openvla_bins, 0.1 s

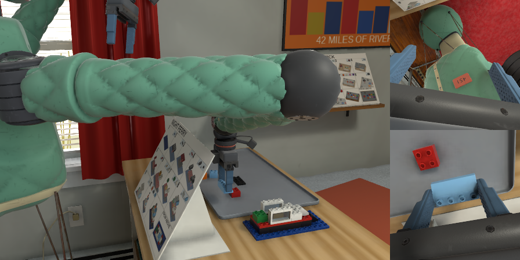R 98 172 1129, 2 96 27, 24 25 -94, 62. L -205 -236 966, -7 100 2, -22 0 -98, 110. Base. Camera 1336, -2 -96 -27

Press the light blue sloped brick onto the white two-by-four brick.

144 126 115 128 128 128 122 128 128 128 128 128 128 255 128 128 128
